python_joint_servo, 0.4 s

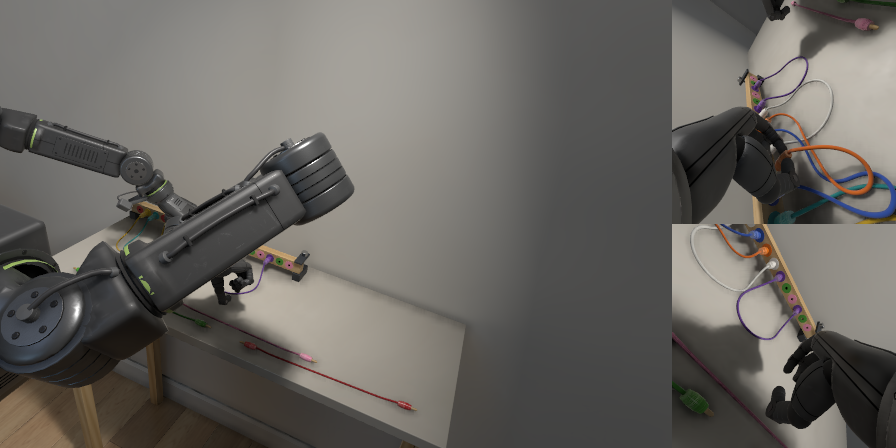R joints 122 31 -142 133 50 -71 104, 444 -184 56, -1 -32 -95, 100 -1 0, 10, tips 15 23 90, 14 56 91, 5 37 62, -8 34 55, -18 33 50. L joints 94 30 -112 84 108 -33 -41, 586 46 40, 24 5 -97, -14 99 1, 2, tips 15 -28 90, 15 -47 91, 5 -37 54, -8 -36 48, -18 -35 44. Torso joints 639. Base. Camera -144 -527 647, 84 23 -50, 35 -92 16
right.servo_j([2.133, 0.544, -2.474, 2.320, 0.878, -1.245, 1.819])
right.gripper.move(0.010)
right.move_thumb(0.015, 0.023, 0.090)
right.move_index(0.014, 0.056, 0.091)
right.move_middle(0.005, 0.037, 0.062)
right.move_ring(-0.008, 0.034, 0.055)
right.move_little(-0.018, 0.033, 0.050)
left.servo_j([1.646, 0.517, -1.949, 1.474, 1.877, -0.580, -0.719])
left.gripper.move(0.002)
left.move_thumb(0.015, -0.028, 0.090)
left.move_index(0.015, -0.047, 0.091)
left.move_middle(0.005, -0.037, 0.054)
left.move_ring(-0.008, -0.036, 0.048)
left.move_little(-0.018, -0.035, 0.044)
torso.move(0.639)
base.move(0.000, 0.000, 0.000)

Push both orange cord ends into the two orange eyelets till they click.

right.servo_j([2.133, 0.544, -2.474, 2.321, 0.878, -1.246, 1.821])
right.gripper.move(0.011)
right.move_little(-0.018, 0.033, 0.049)
left.servo_j([1.520, 0.461, -1.785, 1.253, 2.087, -0.789, -1.093])
left.gripper.move(0.000)
left.move_thumb(0.015, -0.035, 0.087)
left.move_index(0.016, -0.039, 0.087)
left.move_ring(-0.009, -0.036, 0.047)
left.move_little(-0.018, -0.036, 0.043)
